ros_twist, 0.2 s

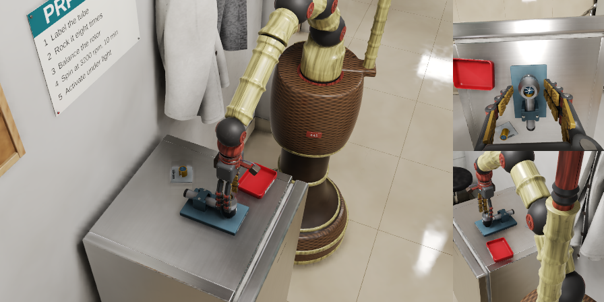R 679 -283 110, -1 0 -100, 95 -30 -1, 73. Base. Camera 1717 -182 1336, -71 -8 -70, -12 99 2

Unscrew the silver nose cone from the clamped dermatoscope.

twist: {linear: {x: 0.000, y: 0.002, z: -0.042}, angular: {x: 0.00, y: 0.00, z: 0.00}}
gripper: {position: 0.073}
cmd_vel: {linear: {x: 0.000, y: 0.000}, angular: {z: 0.00}}
